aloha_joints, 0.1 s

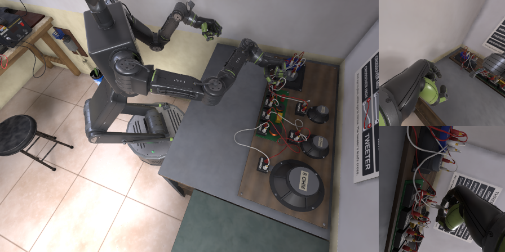R joints 74 30 -80 71 5 -94 19, 646 -361 113, -6 -91 -41, 100 -6 1, 0, tips 19 35 106, 19 56 108, 7 45 63, -10 43 56, -22 42 51. L joints 29 11 -25 124 23 -83 75, 491 3 144, 18 -77 -61, -97 -25 2, 10, tips 17 -29 107, 18 -65 108, 6 -43 74, -10 -40 66, -22 -39 59. Torso joints 301. Base. Camera 135 -775 807, 8 46 -88, 94 -33 -9
[0.504, 0.183, -0.430, 2.159, 0.398, -1.441, 1.301, 0.10, 0.017, -0.029, 0.107, 0.018, -0.065, 0.108, 0.006, -0.043, 0.074, -0.010, -0.040, 0.066, -0.022, -0.039, 0.059, 1.294, 0.516, -1.392, 1.243, 0.089, -1.636, 0.335, 0.00, 0.019, 0.035, 0.106, 0.019, 0.056, 0.108, 0.007, 0.045, 0.063, -0.010, 0.043, 0.056, -0.022, 0.042, 0.051, 0.301, 0.000, 0.000, 0.000]

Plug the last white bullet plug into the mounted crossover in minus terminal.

[0.504, 0.184, -0.430, 2.159, 0.398, -1.440, 1.301, 0.10, 0.017, -0.029, 0.107, 0.018, -0.065, 0.108, 0.006, -0.044, 0.074, -0.010, -0.040, 0.066, -0.021, -0.039, 0.059, 1.293, 0.517, -1.391, 1.242, 0.090, -1.633, 0.334, 0.00, 0.019, 0.040, 0.104, 0.019, 0.052, 0.106, 0.007, 0.045, 0.064, -0.010, 0.043, 0.057, -0.021, 0.042, 0.051, 0.301, 0.000, 0.000, 0.000]
